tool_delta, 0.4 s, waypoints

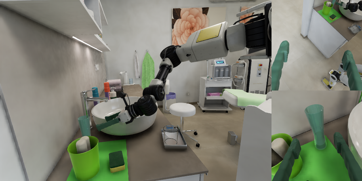R -183 302 624, -89 40 21, 23 0 97, 79. L 330 -53 -225, -57 58 58, 66 -9 75, 124. Camera 1220, -1 22 97, 100 7 0

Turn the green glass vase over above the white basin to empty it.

R503502633500503500500 L500501500500500500500
